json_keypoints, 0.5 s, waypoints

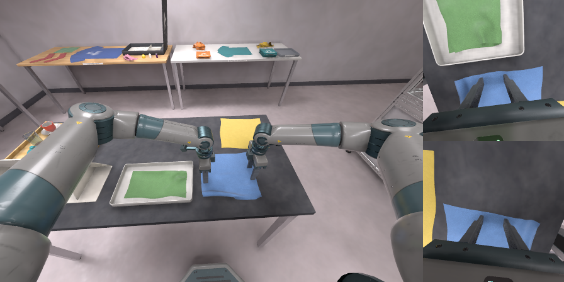R 564 -228 15, 0 0 -100, -100 -2 0, 58. L 557 4 15, 0 0 -100, 100 2 0, 58. Base. Camera 138 -6 684, 70 -3 -72, -5 -100 0
{"right": {"points": [564.5, -228.0, 134.9, 603.4, -226.8, 14.8, 525.3, -228.6, 14.9]}, "left": {"points": [557.3, 4.1, 135.1, 596.0, 5.1, 15.0, 518.3, 3.4, 15.1]}, "base": [0.0, 0.0, 0.000]}

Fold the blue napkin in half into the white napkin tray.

{"right": {"points": [564.4, -227.9, 132.2, 601.8, -226.2, 12.1, 526.8, -228.8, 12.2]}, "left": {"points": [557.4, 4.2, 131.5, 594.5, 5.7, 11.4, 519.9, 3.3, 11.6]}}
